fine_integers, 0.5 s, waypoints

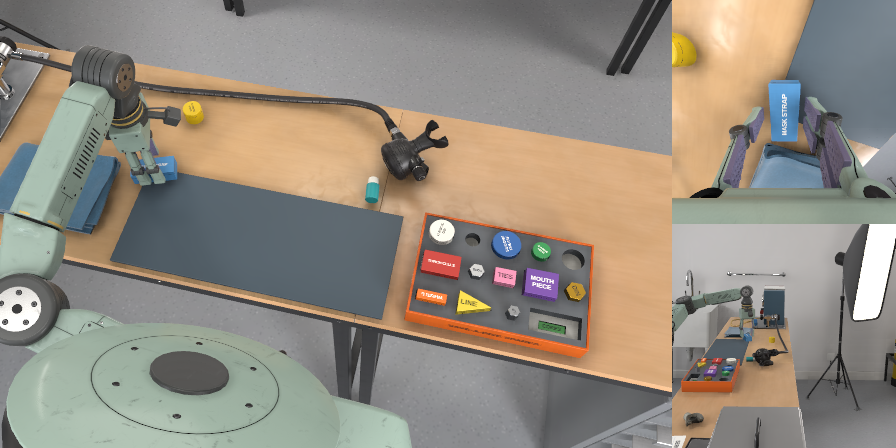R 626 345 45, 0 0 -100, -94 -33 0, 51. Camera 88 -147 1000, 45 12 -89, 22 -98 -2
62550,34456,4451,-25616,18125,-33,5146

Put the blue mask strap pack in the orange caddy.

62545,34465,4465,-25618,18120,-37,2611
